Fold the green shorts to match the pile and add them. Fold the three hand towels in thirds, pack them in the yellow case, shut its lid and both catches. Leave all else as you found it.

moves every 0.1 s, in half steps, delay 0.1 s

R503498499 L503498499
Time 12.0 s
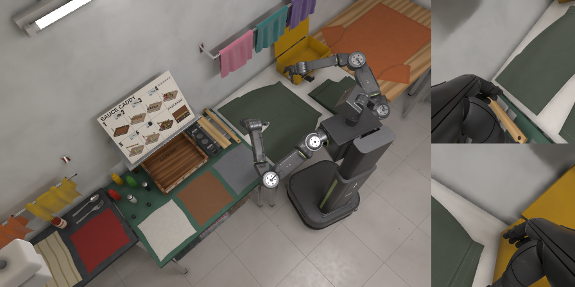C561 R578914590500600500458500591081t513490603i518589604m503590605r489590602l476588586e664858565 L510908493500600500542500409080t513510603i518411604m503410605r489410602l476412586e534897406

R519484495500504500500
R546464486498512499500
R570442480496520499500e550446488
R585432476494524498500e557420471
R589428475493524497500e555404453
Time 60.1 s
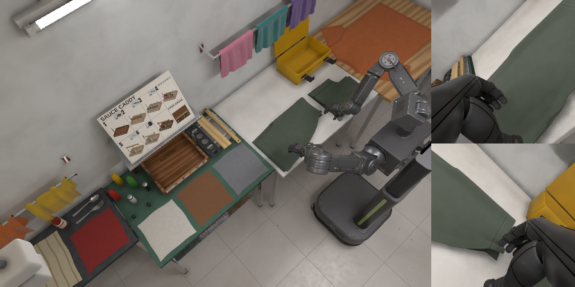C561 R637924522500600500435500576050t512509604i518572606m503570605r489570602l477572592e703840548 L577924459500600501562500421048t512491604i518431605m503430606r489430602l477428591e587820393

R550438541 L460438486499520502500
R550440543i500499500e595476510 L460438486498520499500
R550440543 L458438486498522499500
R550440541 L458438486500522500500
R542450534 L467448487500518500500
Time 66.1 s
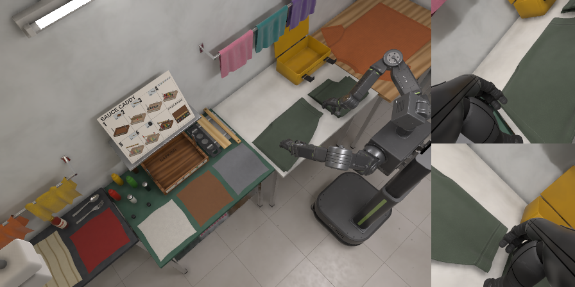C561 R631916524500600500435500576048t512509604i518570606m503570605r489570602l477572592e701841548 L565906455501600500543500410048t512491605i518431605m503430606r489430602l477428591e600807392

hold
B500502499
B499506495
B497513489
B496521483
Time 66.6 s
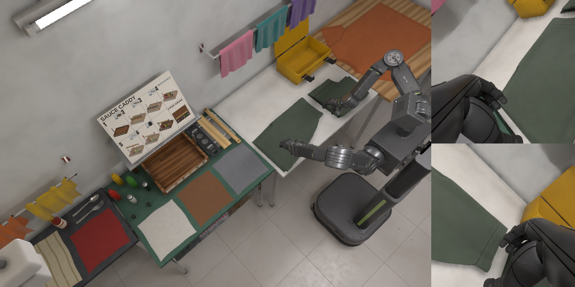C561 R631916524500600500436500577048t512509604i518570606m503570605r489570602l477572592e701841547 L564906455500600500542500409048t512491605i518431605m503430606r489430602l477428591e599807391

B495529478
R498498495 B495536472
B494542467
B493548463
B492553459
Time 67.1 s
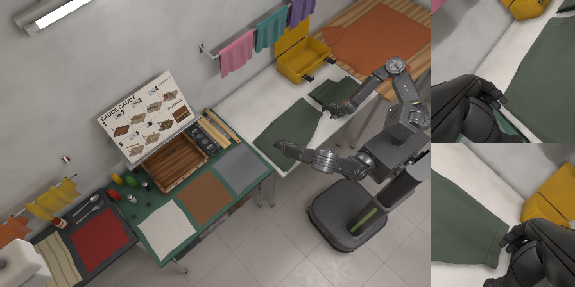C561 R627916516500600500445500583048t512509604i518570606m503570605r489570602l477572592e700841531 L554906455500600500532500405048t512491605i518431605m503430606r489430602l477428591e581807387

B492557455
B492561452
B491565450
B491567448
B491568446
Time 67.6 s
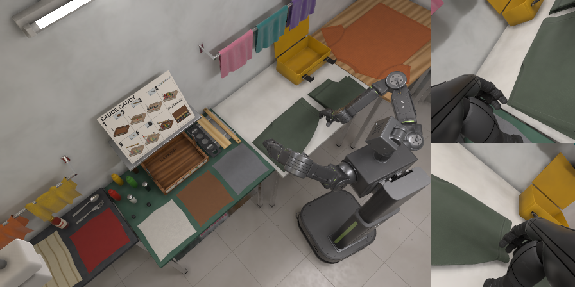C561 R621916505500600500458500591048t512509604i518570606m503570605r489570602l477572592e696841511 L539906456500600500517500401048t512491605i518431605m503430606r489430602l477428591e558807385

B491569446
B491568447
B492567448
B492565449
B491563451
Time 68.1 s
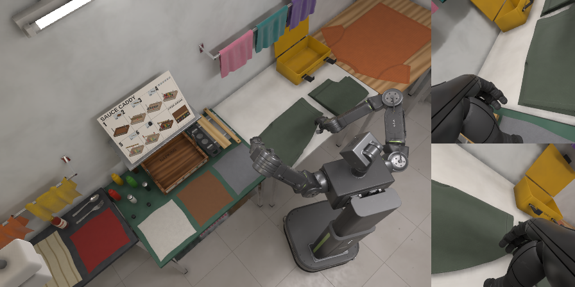C561 R611916493500600500477500597048t512509604i518570606m503570605r489570602l477572592e686841484 L521906461501600500498500400048t512491605i518431605m503430606r489430602l477428591e527807388

B492559454
B492554457
B493549461
B493544466
B495537471
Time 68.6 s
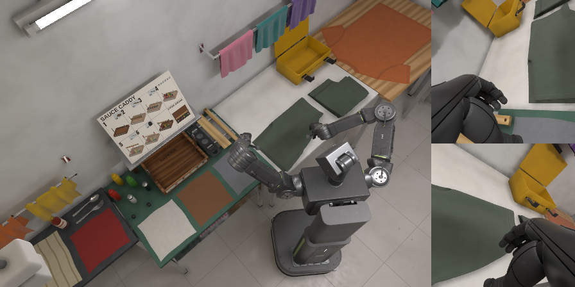C561 R601916484500600500494500600048t512509604i518570606m503570605r489570602l477572592e672841461 L507906468501600500481500402048t512491605i518431605m503430606r489430602l477428591e497807396

B495530476
B496524481
B497517487
B499509493
hold
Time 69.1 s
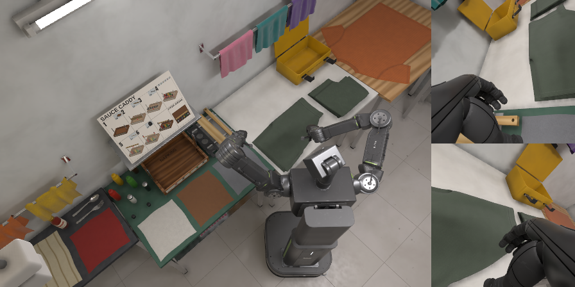C561 R597916481500600500500500600048t512509604i518570606m503570605r489570602l477572592e667841454 L502907471501600500475500403048t512491605i518431605m503430606r489430602l477428591e488807400

hold
hold
hold
hold
hold
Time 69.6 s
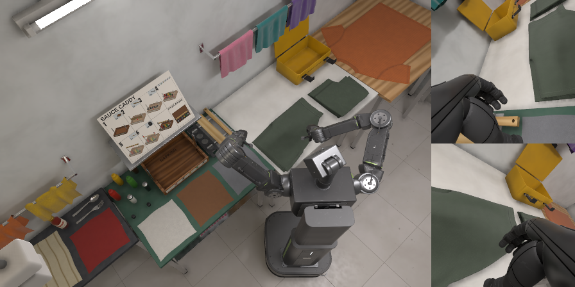C561 R597916481500600500500500600048t512509604i518570606m503570605r489570602l477572592e666841454 L502906471500600500475500403048t512491605i518431605m503430606r489430602l477428591e488807400

hold
hold
hold
R500500496499502502500
R494504489493506508500e497500501
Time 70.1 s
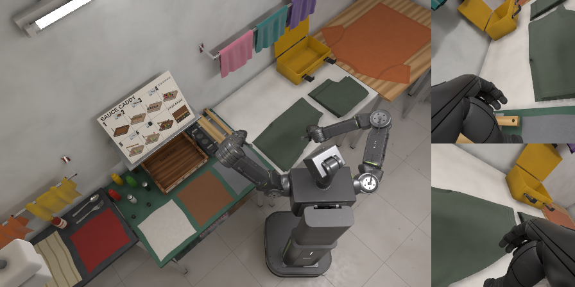C561 R597916481500600500500500600048t512509604i518570606m503570605r489570602l477572592e666841454 L502906471500600500475500403048t512491605i518431605m503430606r489430602l477428591e488807400

R485512477483514517500e495500502
R475518464473524526500e490498503
R465522452463534535500e488498504
R453522440451548543500e483496504
R442518430439562551500e483496504
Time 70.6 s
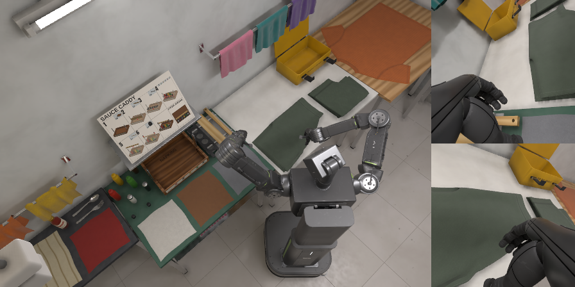C561 R592920475484598485513517598048t512509604i518570606m503570605r489570602l477572592e665840454 L502907471500600500475500403048t512491605i518431605m503430606r489430602l477428591e488807400

R430510423428578557500e483496504
R417498422418594560500e479496505
R408484427407610560500e474494505
R400470439395626557500e472494506
R395458456386642554500e470494505
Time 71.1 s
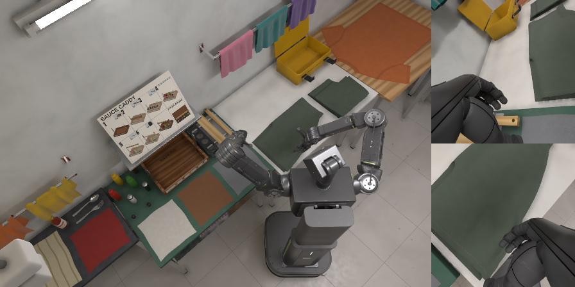C561 R571919458426559468545579541048t512509604i518570606m503570605r489570602l477572592e659839455 L502906471500600500475500403048t512491605i518431605m503430606r489430602l477428591e488807400

R393448481375656549500e465498506
R398444507366666544500e468498505
R408446537359674541500e467500506
R422454562353680539500
R441466584349686539500
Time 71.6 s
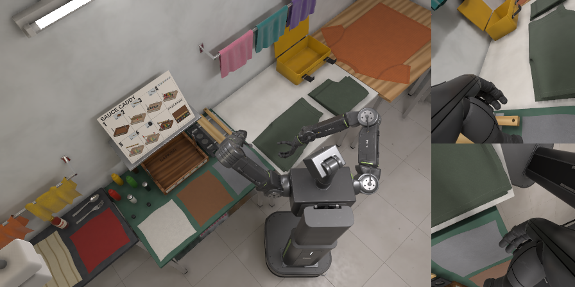C561 R550907462413531537493567426048t512509604i518570606m503570605r489570602l477572592e651837456 L502906471500600500475500403048t512491605i518431605m503430606r489430602l477428591e488807400

R464480597346688542500
R488498605349690545500
R514512607356690548500e467502502
R538528599369690549500e463500500
R559538586383688550500e460498499
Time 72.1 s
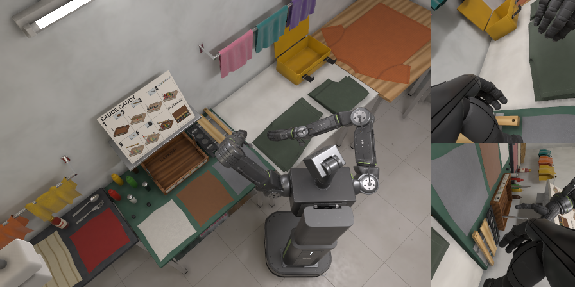C561 R548909484477578558403481487048t512509604i518570606m503570605r489570602l477572592e643836457 L502907471500600500475500403048t512491605i518431605m503430606r489430602l477428591e488807400

R576544569399688548500e462496498
R589546548416682544500e462496498
R597546528432676535500e462496498
R600542508448666529500e463496496
R601536490462656519500e463496496
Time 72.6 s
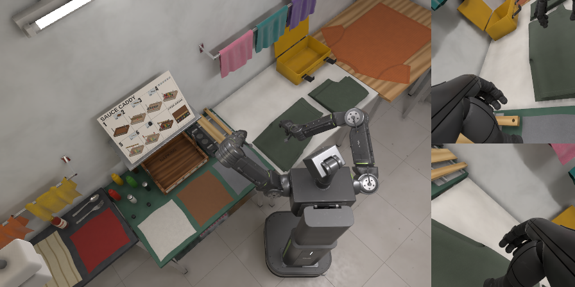C561 R566919493496599513474487596048t512509604i518570606m503570605r489570602l477572592e636836456 L502906471500600500475500403048t512491605i518431605m503430606r489430602l477428591e488807400

R595528477472640510500e467498496
R586520467481624503500e469498496
R575512463486606497500e474500496
R562506462491588494500e475500497
R550502466494570493500e482500497
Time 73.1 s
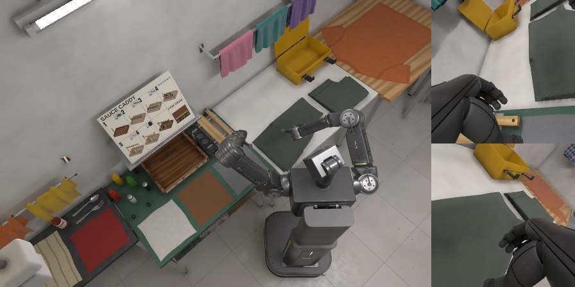C561 R583924487496600501558501582048t512509604i518570606m503570605r489570602l477572592e631835455 L502907471500600500475500403048t512491605i518431605m503430606r489430602l477428591e488807400

R539500472497552492500
R525500480498534493500
hold
R507498494
hold
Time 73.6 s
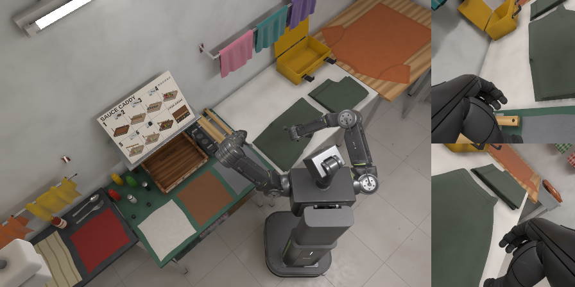C561 R588924483500600500576500565048t512509604i518570606m503570605r489570602l477572592e629835455 L502907471501600500475500403048t512491605i518431605m503430606r489430602l477428591e488807400

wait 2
L501498498
L494494504504498500500
L480486513513494501500
L457476526522488500500
L437468535530482501500
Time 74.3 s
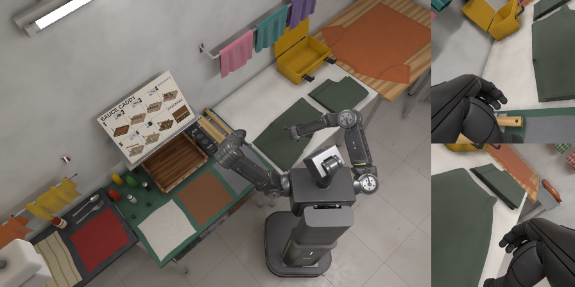C561 R588924483500600500576500565048t512509604i518570606m503570605r489570602l477572592e629835455 L499905473500600505478505403048t512491605i518431605m503430606r489430602l477428591e485809397

L415464541536476501500e433560441
L399468544540468503500e421584434
L391480543537464504500e414610436
L392500539530462501500e413636444
L407524539520466499500e420660464
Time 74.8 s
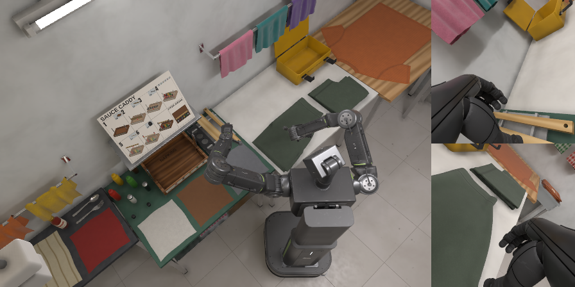C561 R588924483500600500576500565048t512509604i518570606m503570605r489570602l477572592e629835455 L480899482496596528496528404048t512491605i518431605m503430606r489430602l477428591e473821387

L437552544509472495500e430680487
L482574555497484492500e446692522
L537586570485500490500e466690560
L596584583476520490500e491680600
L651568592472542493500e516656627
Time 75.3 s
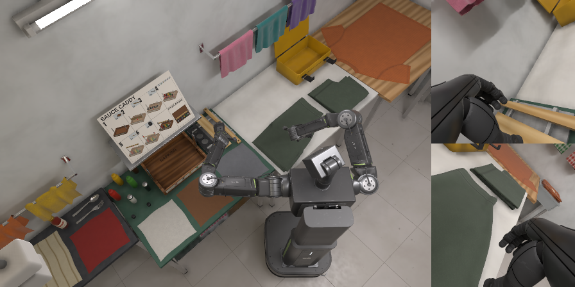C561 R588924483500600500576500565048t512509604i518570606m503570605r489570602l477572592e630835455 L474914495499596527509527404048t512491605i518431605m503430606r489430602l477428591e459863389

L697540593473562498500e541622656
L728508588476576501500e562588669
L726482581481578505500e578552671
L705466575484572507500e590524663
L680458567489562506500e595502645
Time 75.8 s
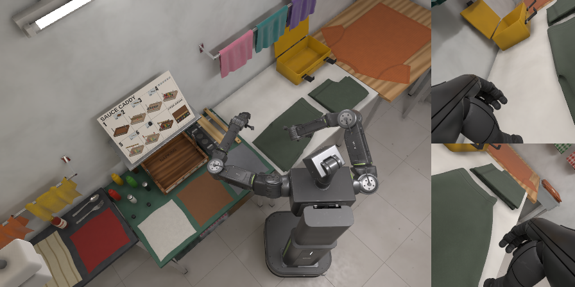C561 R588924484500600500576500565048t512509604i518570606m503570605r489570602l477572592e629835455 L517917514507600507462509408048t512491605i518431605m503430606r489430602l477428591e471881422

L658454556491554507500e596486626
L638452542494546509500e590476604
L616454529496538509500e581472584
L590460516499530508500e563474559
L565470509500522506500e547480540
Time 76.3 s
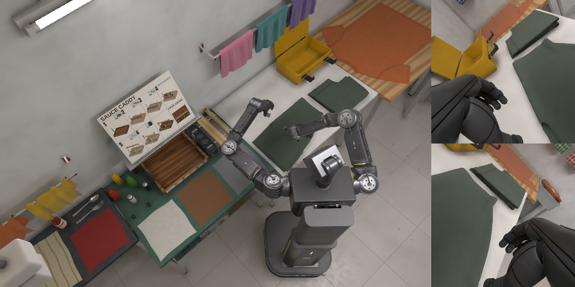C561 R588924483500600500576500565048t512509604i518570606m503570605r489570602l477572592e629835455 L544908523502600500434501425048t512491605i518431605m503430606r489430602l477428591e489877444

L538482502
L519490501
hold
hold
hold
R504514500t500495500i500505500m500505500r500505500l500504500e505520509 L510528497500502500500t500505500i500495500m500495500r500495500l500496500
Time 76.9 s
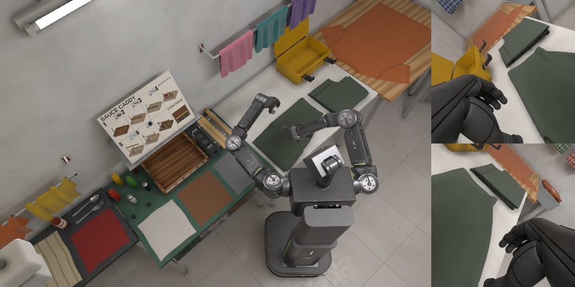C561 R588924483500600500576500565048t512509604i518570606m503570605r489570602l477572592e629835455 L549906524500600500430500429048t512491605i518431605m503430606r489430602l477428591e492875447

R507530503t500493500i500507500m500507500r500507500e509538516 L516556498500504500500t500507500i500493500m500493500r500493500l500495499
R509542506e508546518 L522582500500506500500
R509546506l500503499e506546517 L523586503502506501500l500499499
R509548506e503544514 L523588501502506501500
R507548503e504542512 L522588498502506501500
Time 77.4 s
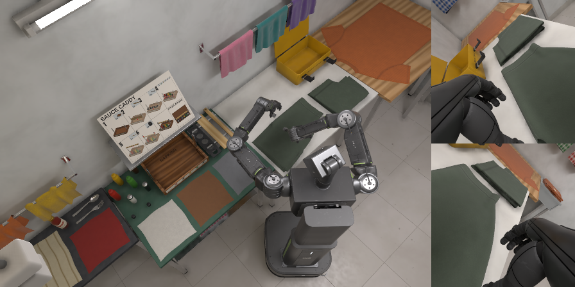C561 R589931485501600500576500565061t512503604i518576606m503576605r489577602l477577591e631843458 L552919524500600500428500431061t512498605i518424605m503424606r489423602l478425592e494882447

R509546504e504544512 L524588499500506500500
R509546504e506544511 L523588501500506500500
R509546504e504546510 L523588501500506500500
R509548504e505544509 L522586500
R506544502e503546508 L518572498502504501500
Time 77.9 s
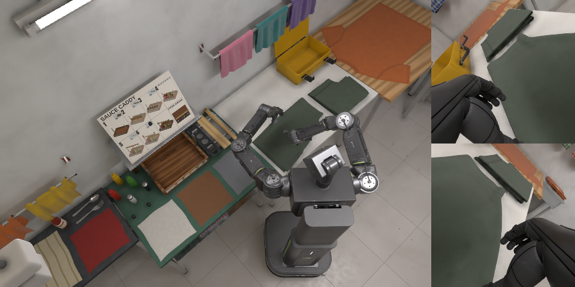C561 R591941486501600500576500565062t512502604i518576606m503577605r489577602l477578591e631852460 L556938525500600500425500434061t512498605i518424605m503424606r489423602l478425592e500890448

R504542500 L510558497
R503540499 L505546498
R503540499 L501538498
R501530498 L501528498
R501520496 L501518496
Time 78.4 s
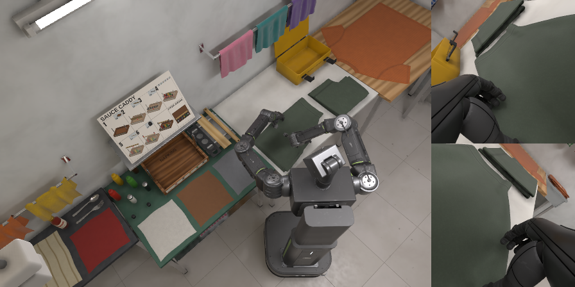C561 R591949486500600500576500565062t512502604i518576606m503577605r489577602l477578591e631858461 L558949525500600500424500435061t512498605i518424605m503424606r489423602l478425592e503894447

R501510496e504518501 L501510496
R501508496 L501506496
R503506499 L501506498
R503506499 L503506499
hold
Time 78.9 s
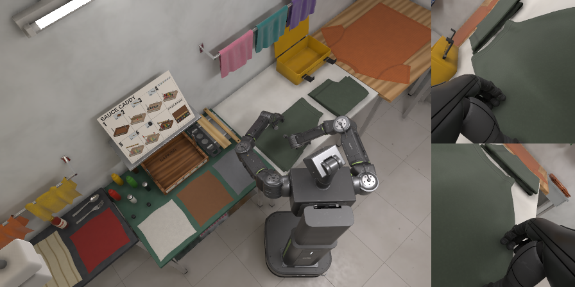C561 R591952486500600500576500565062t512502604i518576606m503577605r489577602l477578591e631862461 L558952525500600500424500435061t512498605i518424605m503423606r489423602l478425592e504896447

hold
Lm501500500
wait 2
R501502498 L501502498
R501504498 Lm500500499
L501504496
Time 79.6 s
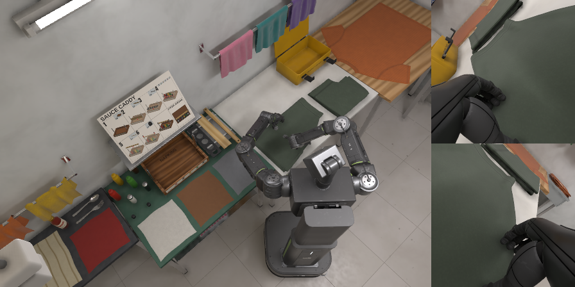C561 R591953486500600500576499565062t512502604i518577606m503577605r489577602l477578591e631862461 L558953525500600500424500435062t512498605i518424605m504424605r490423602l478425592e504896447

L501502496
Rm501500500 Lt501499500
Lt501499500
Rt501500501 Lm500500501r500501500
hold
Rt500505500i500496500m500495500r500495500l500496501 Lt500495500i500505500m500505501r500505500l499504500
Rt500503500 Lm500505500l499504500
Ri500496500m500495500r500495500l500495501 Lt500495500i500505500m500505500r500505500l499503500
Rt500504500i500496500m500495500r500495500l500494500 L501502498t500495500i500505500m500505500r500505500l500499499
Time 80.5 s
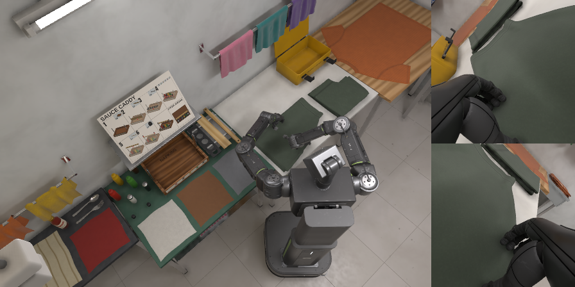C561 R591953486500600500576500565057t512504605i518574605m504573605r489572602l477574592e631862461 L558953525500600500424500435056t512495604i518427605m503426605r490427602l477431593e504896447

Ri500496500m500495500r500495500 Lt500495500i500505500m500505500r500505500l500498498
Ri500495500m500495500r500495500l500496500 Lt500495500i500505500m500505500r500505500l499496498
Rt500504500i500495500m500495500r500495500l500495500 Lt500495500i500505500m500505500r500505500l499493498
Rt500504500i500495500m500495500r500495500l500495500 Lt500495500i500505500m500505500r500505500
Rt500505500i500495500m500495500r500495500l500495500 Lt500495500i500505500m500505500r500505500
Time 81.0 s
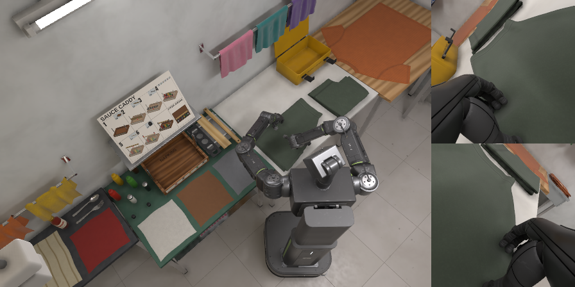C561 R591953486500600500576499565051t512506605i518569605m504568605r489566602l477567592e631862461 L558953525500600500424500435047t512492604i518432605m503432605r490433602l477428592e504896447

Ri500495500m500495500r500495500l500495500 Lt500495500i500505500m500505500r500505500
Rt500505500i500495500m500495500r500495500l500495500 Lt500495500i500505500m500505500r500505500
Rt501505500i500495500m500495500r500495500l500495500 Lt500495500i500505500m500505500r500505500
Rt501505500i500495500m500495500r500495500l500495500 Lt500495500i500505500m500505500r500506500
Rt500506500i500494500m500494500r500495500l500495500 Lt500495500i500506500m500505500r500506500
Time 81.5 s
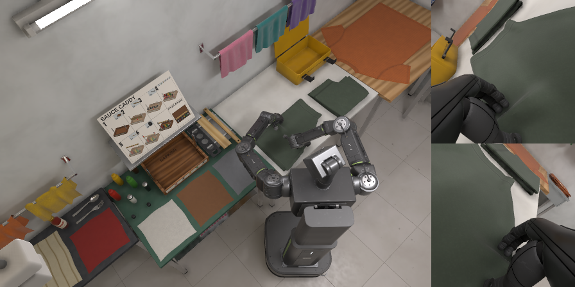C561 R591953486500600500576499565040t512510605i518563606m504561606r489557602l477558592e631862461 L558953525500600500424500435036t512488604i518439605m503439605r490441603l477424591e504896447

Rt500506500i500494500m500494500r500495500l500495500 Lt500495500i500506500m500505500r500506500
Rt500506500i500494500m500494500r500495500l500495500 Lt500495500i500506500m500505500r500506499
Rt500507500i500494500m500494500r500495500l500495500 Lt500495500i500506500m500505500r500506499
Rt500507500i500494500m500494500r500494500l500495500 Lt500494500i500506500m500505500r500506500
Rt500507500i500493500m500494500r500494500l500495500 Li500507500m500505500r500505500
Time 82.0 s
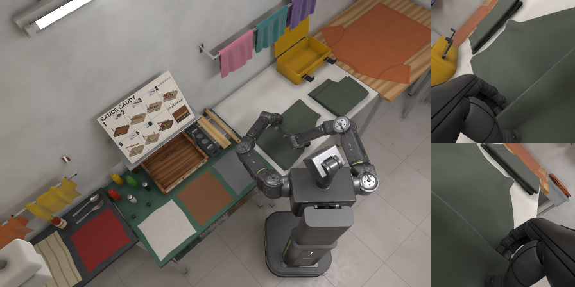C561 R591953486500600500576499565027t512515605i518555606m504554606r489549602l476550592e631862461 L558953525500600500424500435025t512485605i518447606m503446605r490449602l477424591e504896447

Rt500508499i500493499m500494499r500494500l500495500 Lt500493500i500507500m500506500r500505500
Rt500509499i500492499m500493499r500494500l501494500 Lt500493499i500508499m500506499r500506499
Rt500509499i500493499m500493499r500494500l501494500 Lt500492499i500509498m500506499r500506500
Rt500506500i500494500r500495499 Lt500492499i500508498m500506499r500506500
Rt501503499i500493499m500494499 Lt500498500i500507498m500505500r500506500
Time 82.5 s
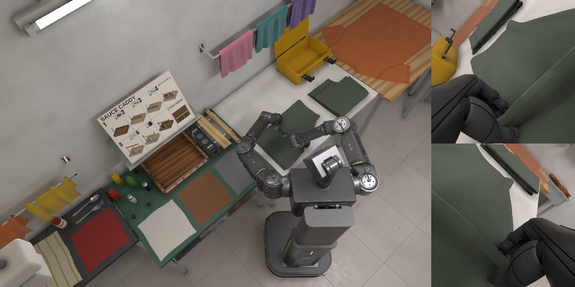C561 R591953486500600500576499565015t512520605i518547606m504547606r489541603l477542592e631862461 L558953525500600500424500435013t512480605i518455606m503454605r489456603l477424591e504896447

Rt501503499i500492498m500494499 Lm500505500r500505499
Ri499492497m500494499 Li499505498m500506499
Rt501506499i499496498m500497499 Lt500495499i499501500m500502499l500501500
Rt502522494i498490496m500496497 Lt502478494i498508497m501505497l500502501
Rt504537486i498483492m501492495 Lt504463485i498517492m501509494l500503501
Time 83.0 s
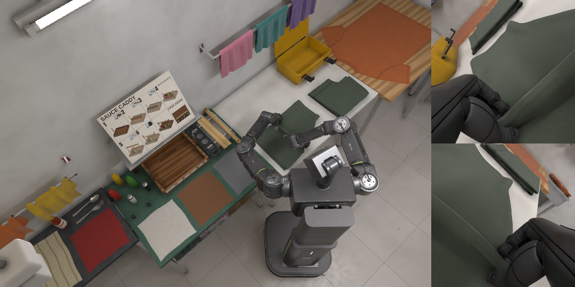C561 R591953486500600500576500565012t512518605i518543605m504542606r489539602l477540592e631862461 L558953525500600500424500435011t512481605i518458605m503457606r489460603l477425591e504896447

Rt506544476i498477487m501489493 Lt506456476i498523487m501513492
Ri498477487m500489493 Li498523487
Rt506540477m500487493 Lt506459477m502513493
Rt507540477i497476487m501486493 Li497524486m501514492
Ri497476486 Lt506459476m501515492
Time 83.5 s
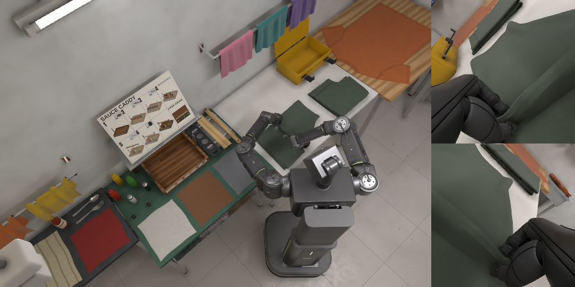C561 R591953486500600500576500565003t512526604i518542605m504542605r489539602l477540592e631862461 L558953525500600500424500435004t513475604i518459605m504457606r489460603l477427592e504896447

Rt507541476i497475485m502485492 Lt506458476
Ri496475485m502484492
Rt507542475 Li496525485m502515491
hold
hold
hold
Rt507543475 Lt505457475
Lm503515492
hold
hold
Rm502484491
Lm503515491
Rt507543474
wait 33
R501494498 L498498499
R501486498 L498488499
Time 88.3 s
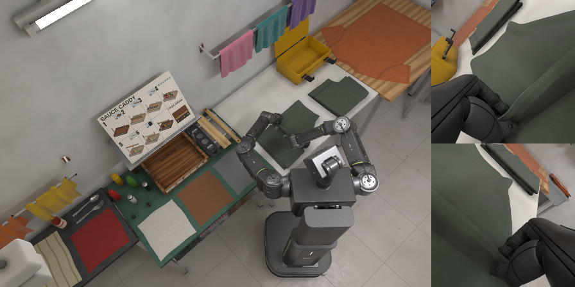C561 R591953486500600500576499565003t512526604i518541605m503542607r489539602l477540592e631862461 L558952525500600500424500435004t513475604i518459605m502459607r489460603l477427592e504896447

R503478499e504482500 L500480500
R503472499e503474499 L501472498
R501470496e501472498 L501468496
R501468496e499472497 L501466496
R501462498e501468496 L501460496
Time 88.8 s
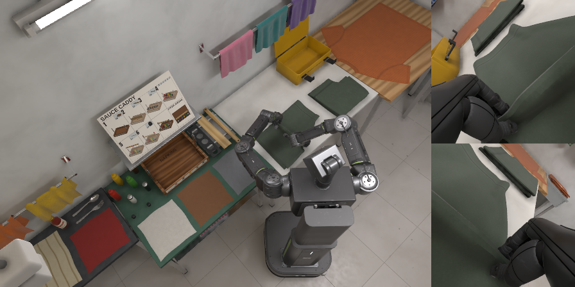C561 R591949486500600500576500565003t512526604i518541605m503542607r489539602l477540592e631858461 L558949525500600500424500435003t514474604i518458605m502459606r489460603l477427592e503894447

R501454498e504462495 L501452496
R502448501e505454493 L501446496
R501444498e503454493 L503444497
R501444498e504454491 L503444497
R501446498e504458491 L503446497
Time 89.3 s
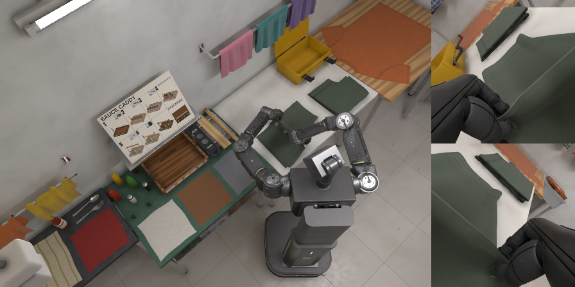C561 R591938486500600500576500565003t512526604i518541605m503542607r489539602l477540592e632848460 L558939525500600500424500435003t514474604i518458606m502459606r489460603l477427592e500889448

R503462499e503470493 L501460496
L501478498
hold
hold
hold
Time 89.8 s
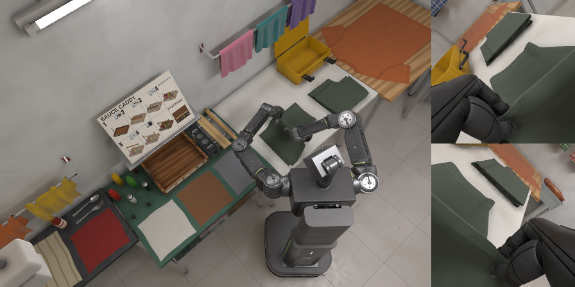C561 R591933486500600500576500565003t512526604i518541605m503542607r489539602l477540592e632844459 L558933525500600500424500435003t514474604i518458606m502459606r489460603l477427592e499887448

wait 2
R501492496 L501492496
R501484498e502488501 L501482496e503482503
R501470498e502474501 L501470496e505468504
R501458498499500502500e499460502 L503456497e506454502
R501446496e502450501 L503446497e506448502
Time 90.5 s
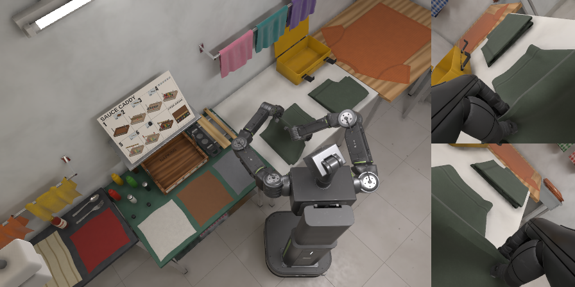C561 R591930486500600500576500565003t512526604i518541605m503542607r489539602l477540592e632842459 L558930525500600500424500435003t514474604i518458606m502459606r489460603l477427592e499885448

R503436497e503442499 L503434497e505442504
R503430497e504440500 L501432498e503442503
R503434499e503442499 L501434498e503442503
R501440498e500448500 L501440498e505446504
R501448498e499452502 L501446496e506448502
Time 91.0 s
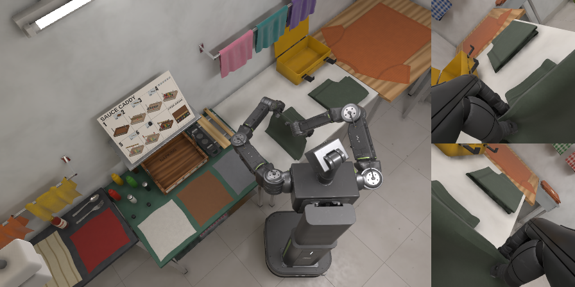C561 R591916486500600500576500565003t512526604i518541605m503542607r489539602l477540592e633828458 L558916525500600500424500435003t514474604i518458606m502459606r489460603l477427592e499871448

R501446496e499450502 L501446496e506448502
R501444496e499448502 L501444496e506444502
R503438497e500444500 L503438499e505440504
R503444497e500448500 L503444497e505446504
R503448497e500452500 L501446496e506450502
